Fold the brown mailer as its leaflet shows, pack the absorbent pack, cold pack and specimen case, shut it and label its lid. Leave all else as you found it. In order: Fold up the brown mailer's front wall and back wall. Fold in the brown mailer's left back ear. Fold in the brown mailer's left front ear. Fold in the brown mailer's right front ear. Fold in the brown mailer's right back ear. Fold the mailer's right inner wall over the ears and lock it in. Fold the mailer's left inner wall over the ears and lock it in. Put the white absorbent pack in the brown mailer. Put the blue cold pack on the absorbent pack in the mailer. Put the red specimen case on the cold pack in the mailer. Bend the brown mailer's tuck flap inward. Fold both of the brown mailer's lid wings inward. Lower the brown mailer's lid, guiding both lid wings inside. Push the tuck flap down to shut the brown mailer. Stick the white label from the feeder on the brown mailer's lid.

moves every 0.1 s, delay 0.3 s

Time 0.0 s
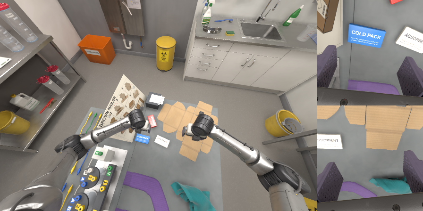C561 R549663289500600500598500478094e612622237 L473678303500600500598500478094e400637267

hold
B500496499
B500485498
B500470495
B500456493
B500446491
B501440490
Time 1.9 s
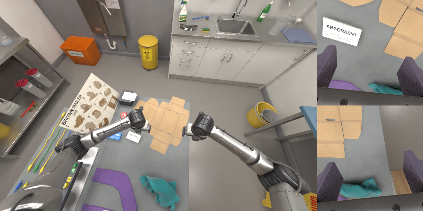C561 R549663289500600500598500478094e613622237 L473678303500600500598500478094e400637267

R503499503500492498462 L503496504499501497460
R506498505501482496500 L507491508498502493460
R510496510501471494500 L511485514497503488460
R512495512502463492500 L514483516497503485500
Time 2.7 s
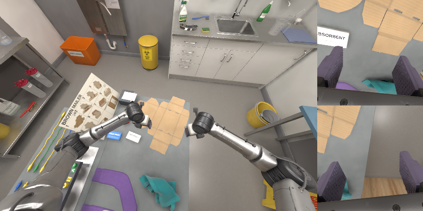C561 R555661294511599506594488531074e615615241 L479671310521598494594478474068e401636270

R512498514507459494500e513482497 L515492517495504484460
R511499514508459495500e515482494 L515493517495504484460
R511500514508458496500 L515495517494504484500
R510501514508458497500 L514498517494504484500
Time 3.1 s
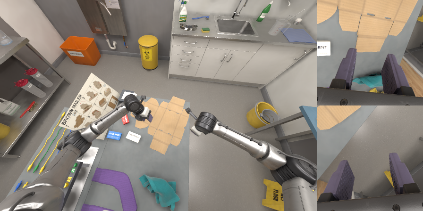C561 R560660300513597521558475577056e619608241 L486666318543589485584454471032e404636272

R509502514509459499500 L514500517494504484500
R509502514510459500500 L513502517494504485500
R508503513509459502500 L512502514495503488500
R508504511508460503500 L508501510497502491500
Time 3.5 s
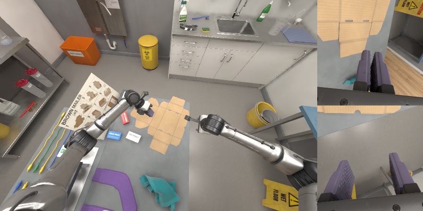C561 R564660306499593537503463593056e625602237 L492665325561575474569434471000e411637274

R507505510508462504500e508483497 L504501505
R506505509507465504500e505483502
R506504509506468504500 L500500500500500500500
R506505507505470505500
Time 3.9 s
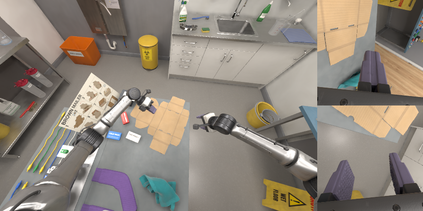C561 R567662311473587540455452575056e630596233 L495665329570564468558423473000e417637276

R505505506504471505500
R504504506504473505500e493516502
R503503505504476504500
R503503503503483503500
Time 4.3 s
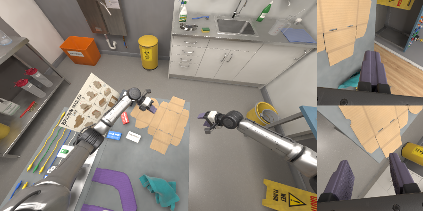C561 R570664314451582529431443545056e629595234 L495665329570564468558423473000e417637276

R501501501502491502500
R500501500
hold
hold
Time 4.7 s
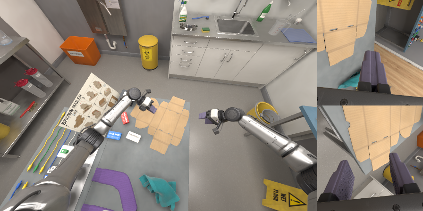C561 R571665316441578519425438524056e627600235 L495665329570564468558423473000e417637276

hold
hold
L499500501
hold
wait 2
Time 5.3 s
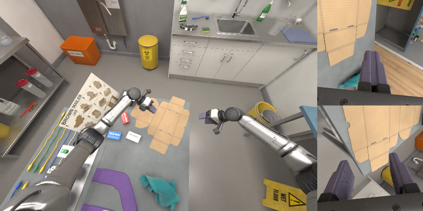C561 R571665315441578519425438524056e627600235 L495665329570564468558423473000e417637276

R500501500 L500502500
R500505500e500504501 L500506500e500505500
R500512500e500511501 L500512500e500511500
R500518500e500518500 L500518499e500517500
R500522500e499522500 L500522499e500520500
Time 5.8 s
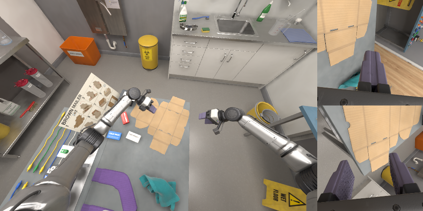C561 R571666315441578519425438524056e627600235 L495666330570564468558423473000e417637276

R500525500e499523500 L500526500e501522500
R500524500e500522500 L500524500e501522500
R500523500e500522500 L500522500e501522500
R500521500e500521500 L500521500e500521500
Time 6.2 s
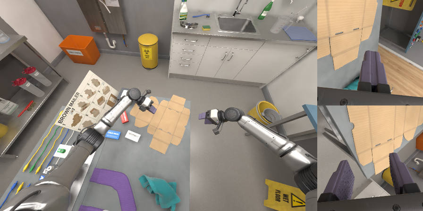C561 R571667316441578519425438524056e626601236 L495667330570564468558423473000e417637276

R500520500e500521500 L500520500e500521501
R500520500e500521500 L500520500e500521501
R500521500e500521500 L500520500e500521501
R500521500e500521500 L500521500e500521500
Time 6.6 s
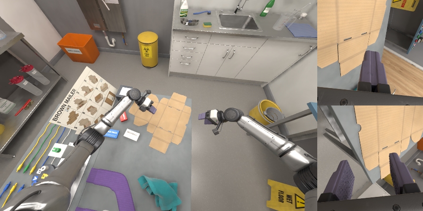C561 R571667315441578519425438524056e626601236 L495668330570564468558423473000e418637276

R500521500e500521500 L500521500e500521500
R500520500e500521500 L500521500e500521500
R500521500e500521500 L500521500e500521500
R500520500e500520500 L500520500e500520500
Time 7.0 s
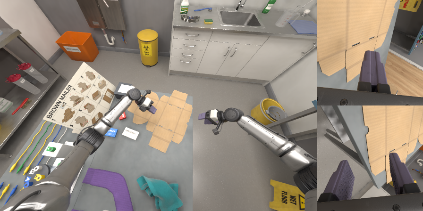C561 R571667316441578519425438524056e626601236 L495667330570564468558423473000e418637276

R500520500e500520500 L500520500e500520500
R500520500e500520500 L500520500e500520500
R500518500e501519500 L500518500e500520501
R500513500e502516500 L500513500e499518501
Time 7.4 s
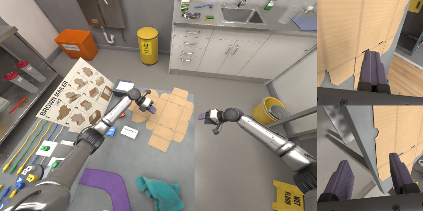C561 R571667316441578519425438524056e626601236 L495667330570564468558423473000e418637276

R500506500e502509500 Le499511501
hold
L500500501
hold
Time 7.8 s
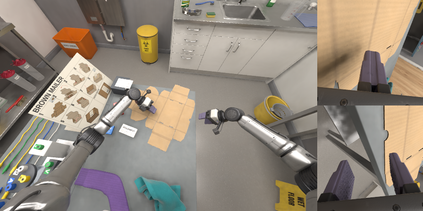C561 R571665315441578519425438524056e627600236 L495665329570564468558423473000e417637276

hold
R500503500 L500505499
R500505501 L500510500
R499508501 L500515500
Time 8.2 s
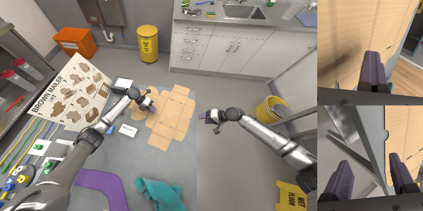C561 R571665315441578519425438524056e627600235 L495665330570564468558423473000e417637277

R499510500 L500515500499499501500
R499512500 L500512500
R498511501500501499500 L501508499500500500500
R498511501 L504506495
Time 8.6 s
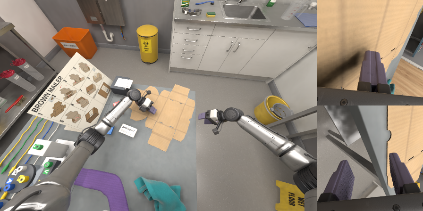C561 R571668316441578519425438524056e626602236 L495671330570564468559423474000e418638276

R499510501 L509506490
R500509499 L515506481
R501507498 L520506474
L522506471
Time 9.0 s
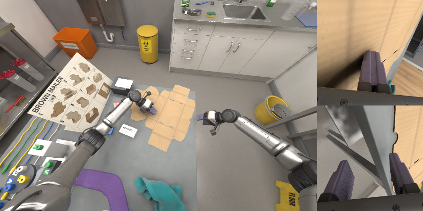C561 R570673316442579520425438525056e624604236 L496671329570564469559423474000e419639275

L522507472
L518507476
L514507481
L508506487
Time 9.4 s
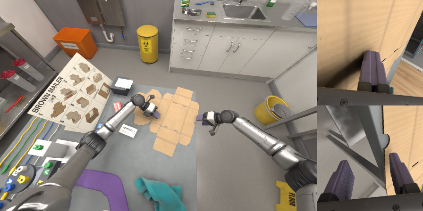C561 R570674316442579520425438525056e624605237 L503671320570564469559423474000e420642271

hold
hold
L502506495
hold
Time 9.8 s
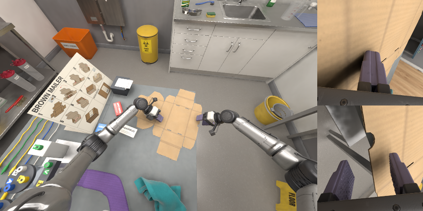C561 R570674316442579520425439525056e624605237 L506671316570564469558423474000e420643269

hold
R500501498
R500501497
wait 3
Le496496504
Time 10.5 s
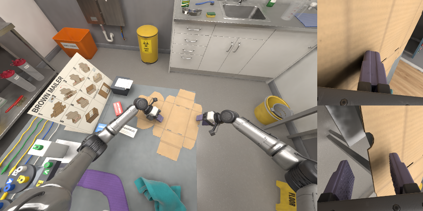C561 R570674316442579520425439525056e624605237 L506671316570564469558423474000e420643269

Le488489511
Le484483516
Le485481518
Le486479518
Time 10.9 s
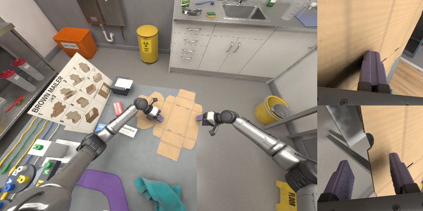C561 R570675316442579520425439525056e624605237 L507671316570564469558423474000e418641271

Le488478518
Le490478518
Le492478518
Le494477517
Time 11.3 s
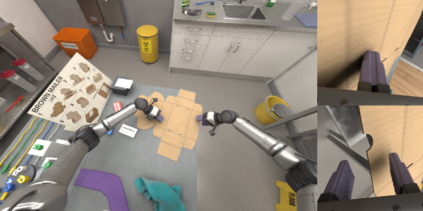C561 R570675316442579520425439525056e624605237 L507671316570564469558423474000e412632279

R501500499 Le496477517
Le498478516
hold
hold
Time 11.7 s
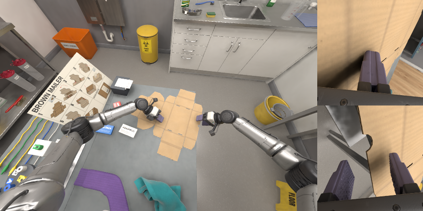C561 R570675316442579520425439525056e624605237 L507671316570564469558423474000e408623286

hold
hold
R494500500500501500500
R488500501500502500500
R482500504500502500500
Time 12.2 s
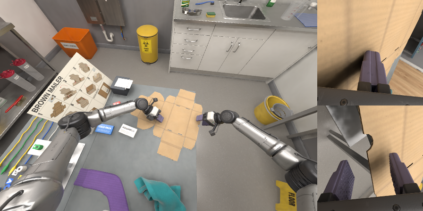C561 R570675316442579520425439525056e624605237 L507671316570564469558423474000e408619288

R481499506
R485491505e497493510
R490481503
R493471502500501500500
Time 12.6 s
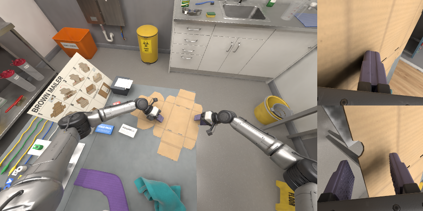C561 R565674318442579521426439526056e621606239 L507671316570564469558423474000e408619288

R491466502499501500460
R488463503500501501460
R486462505500501501460
R483463506500501500500e500481509
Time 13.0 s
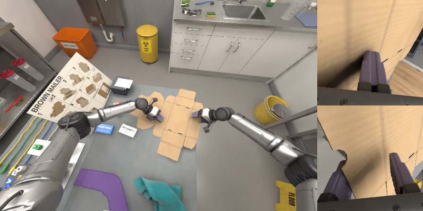C561 R561665319443579522426439527056e623600241 L507671316570564469558423474000e408619289

R479465508500501499460e496480514
R475468509499501498460e491481519
R473472510498500495500
R472476510496500490500
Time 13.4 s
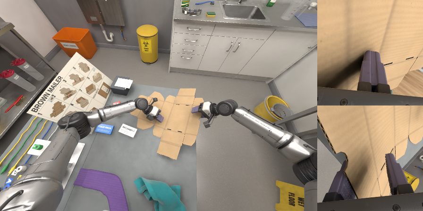C561 R555650322443579523426439529037e623592245 L507671316570564469558423474000e408619289

R473481510494500486500
R474485509493500483500
R475488509493500482500
R475491509493500482500
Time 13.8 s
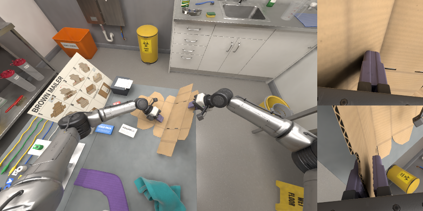C561 R544639326452586519421448532003e616584256 L507671316570564469558423474000e408619288

R475493509493500483500e457479531
R474495510493500482500 Le501500501
R474496510493501482500
R474498510493501483500
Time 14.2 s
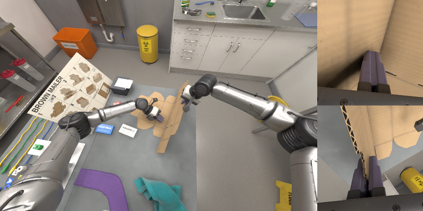C561 R533633330476597510410474536003e599574270 L507671316570564469558423474000e408620289

R475501510493501483500
R475503510493500482500
R475505511493500482500
R475507511493500482500
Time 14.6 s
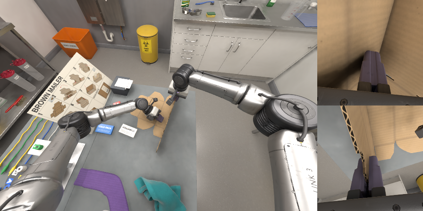C561 R523632334502600500407502537003e577569280 L507671316570564469558423474000e408619289

R477508510494500483500
R482507509496500486500
R487506507497500490500
R493503504
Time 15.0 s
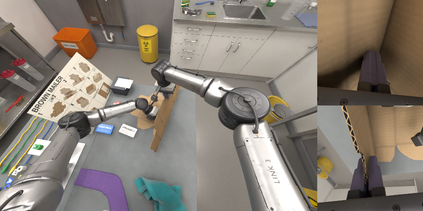C561 R512634339528595488411530535003e547573283 L507671316570564469558423474000e408619289

R498501502501500498500
hold
hold
R506498500503500504500
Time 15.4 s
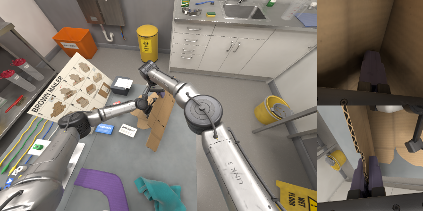C561 R507636340539590484416543533003e533577282 L507671316570564469558423474000e408619289

R512496497504500508500
R522493493506500513500
R530493490507500515500e576481501 Le501502499
R543495484504501510500e575483496
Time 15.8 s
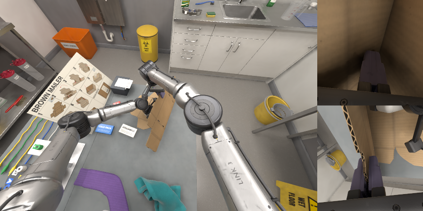C561 R508635340536592485415539534003e542574283 L507671316570564469558423474000e408619289

R550500481e562489491
R546506482500501501500
R539511485500501502500 L499504497500500502500
R531513488501501504500 L499497498501499504500
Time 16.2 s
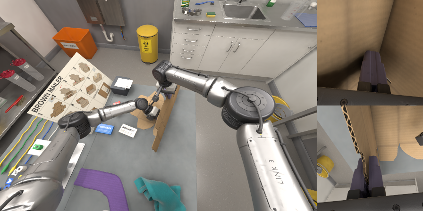C561 R521632335521597492409523536003e571568281 L507671316570564469558423474000e408619289

R527514489501501505500 L497487500502498507500
R523515490501501506500 L494471503504498511500
R521517491501500506500 L490457507505497513500
R520519491501500506500 L484447509506498514500
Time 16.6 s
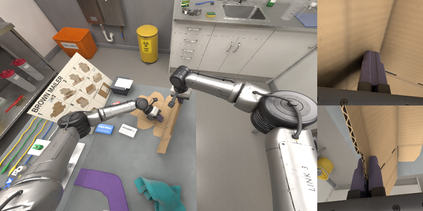C561 R536635329517598494408517536003e587569277 L507670316568566470561425474000e407616290

R519522490501500506500e523509487 L477442509506499515500e486451515
R518525491501500505500 L473439509505500514500e485451511
R516527492501500504500 L470440510504501513500e484455506
R514529492500500503500 L464444508503501509500
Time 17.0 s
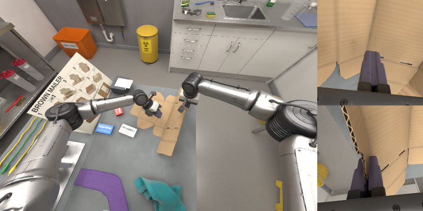C561 R545642326508600498407508537003e598573271 L502651319556580478575440470000e401599297

R512530493500501502500 L458448508502500506500
R509530492498504502500 L455455512500499502500
R506528491496509503500 L457464517499499499500
R503520489494515504500 L469482520498499496500
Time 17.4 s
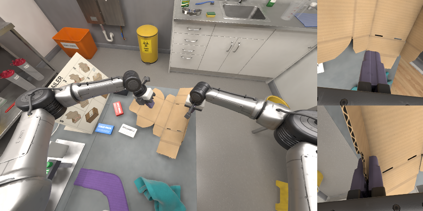C561 R552653323502600500407502537003e604579267 L488627323542589484583455467000e392582296

R499511487493521503500 L484499520498499495500
R496504484493524503500 L494509521498498495500
R494500483495525502500e506499496 L497512521498498494500
R491501481496525502500 L497514520498498494500e503506501
